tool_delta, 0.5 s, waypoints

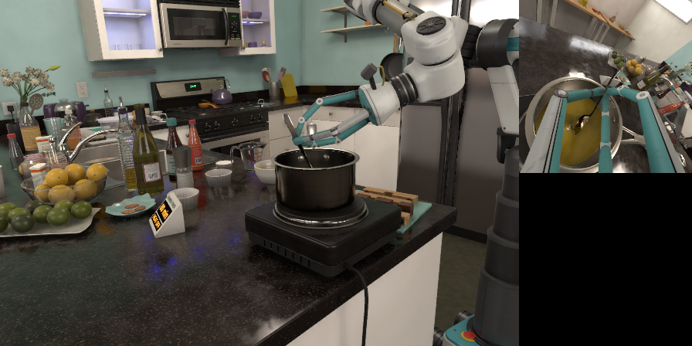R 70 151 749, -91 40 9, 6 -9 99, 0, tips 0 -8 198, 3 2 198, -3 2 199. Base. Camera 371, -2 28 96, 100 5 0

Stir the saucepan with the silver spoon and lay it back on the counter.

R513484516502511509541t500523490i468482482m532482482 B500500500
